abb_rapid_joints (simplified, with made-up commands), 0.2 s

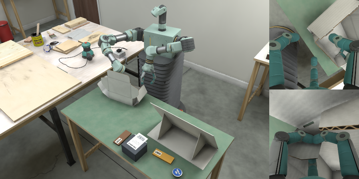R joints 102 24 -121 97 -122 72 117, 578 -135 14, 31 -7 -95, -47 86 -21, 0, tips 0 -8 128, 5 1 127, -11 -1 138. L joints 122 25 -116 125 -111 75 71, 442 78 145, 30 -5 -95, 95 -9 30, 74, tips 0 45 146, 39 -22 147, -39 -22 146. Torso joints 282. Base. Camera 1721 837 1236, -65 -44 -62, -53 85 -4
T_ROB_R: MoveAbsJ [101.6,23.7,-121.0,96.6,-122.2,72.1,117.3], v10, fine, tool0;
T_ROB_R: g_MoveTo 0.1;
T_ROB_R: Set_thumb [0.0,-8.3,127.5];
T_ROB_R: Set_index [4.6,1.4,127.3];
T_ROB_R: Set_middle [-11.1,-0.8,137.9];
T_ROB_L: MoveAbsJ [122.1,24.9,-115.8,125.1,-111.5,75.1,71.3], v10, fine, tool0;
T_ROB_L: g_MoveTo 73.9;
T_ROB_L: Set_thumb [0.0,44.7,146.3];
T_ROB_L: Set_index [39.4,-22.4,146.8];
T_ROB_L: Set_middle [-38.9,-22.4,146.2];
Set_torso [282.5];
Set_base [0.0,0.0,0.0];

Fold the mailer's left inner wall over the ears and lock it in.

T_ROB_R: MoveAbsJ [100.8,23.7,-121.4,95.8,-121.8,72.0,116.9], v30, fine, tool0;
T_ROB_R: g_MoveTo 13.2;
T_ROB_R: Set_thumb [0.0,4.8,119.1];
T_ROB_R: Set_index [-11.2,-6.9,111.7];
T_ROB_R: Set_middle [23.4,-13.3,100.8];
T_ROB_L: MoveAbsJ [123.3,32.7,-117.6,124.3,-107.3,70.3,47.5], v200, fine, tool0;
T_ROB_L: Set_thumb [0.0,45.0,146.8];
T_ROB_L: Set_index [39.4,-22.3,146.9];
T_ROB_L: Set_middle [-39.0,-22.4,146.1];
